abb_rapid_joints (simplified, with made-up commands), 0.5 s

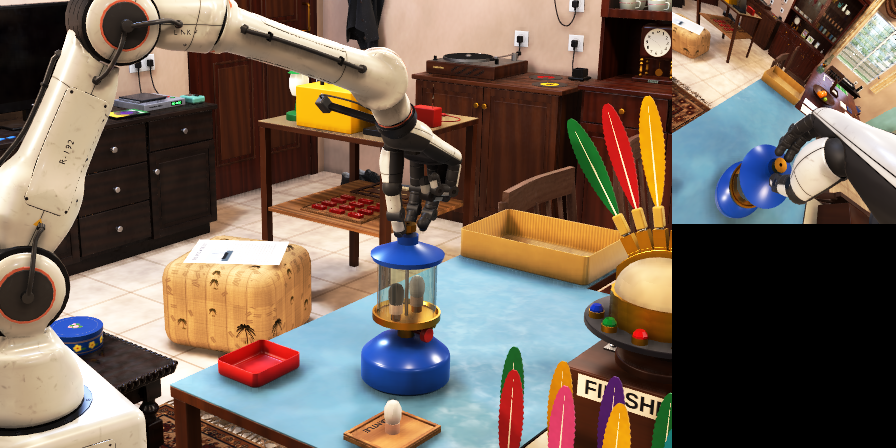R joints 6 19 91 11 45 -49, 727 3 1069, -2 1 -100, 96 29 -1, 32, tips 21 40 177, 34 93 178, 9 93 178, -14 57 93, -31 56 82. Torso joints 521. Camera -313 -1223 1549, 56 77 -29, 81 -59 0
MoveAbsJ [6.2,18.9,90.7,11.2,45.1,-48.7], v10, fine, tool0;
g_MoveTo 31.5;
Set_thumb [21.5,39.9,176.9];
Set_index [33.9,92.6,177.7];
Set_middle [9.0,93.0,177.8];
Set_ring [-14.4,57.4,92.6];
Set_little [-30.9,56.3,82.3];
Set_torso [520.9];

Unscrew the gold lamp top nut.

MoveAbsJ [-0.4,16.0,94.5,-21.1,39.4,7.3], v300, fine, tool0;
g_MoveTo 31.7;
Set_thumb [21.6,40.0,176.9];
Set_index [33.7,92.8,178.2];
Set_middle [9.0,93.1,177.8];
Set_ring [-14.5,57.2,93.5];
Set_little [-29.7,55.4,84.7];
